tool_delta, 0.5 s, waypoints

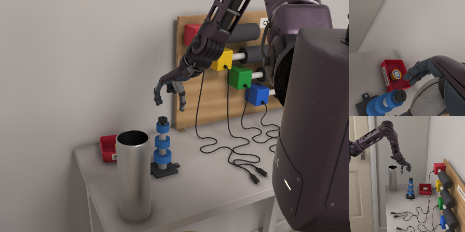R -3 390 856, 0 100 0, -84 0 54, 60, tips 12 3 105, 20 76 105, 6 76 106, -8 33 54, -18 32 49. Base. Camera 642, 1 45 90, 100 -2 0

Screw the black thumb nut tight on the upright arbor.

R520465492501499527499t499500500i500500500m500500500r500500500l500501501 B500500500
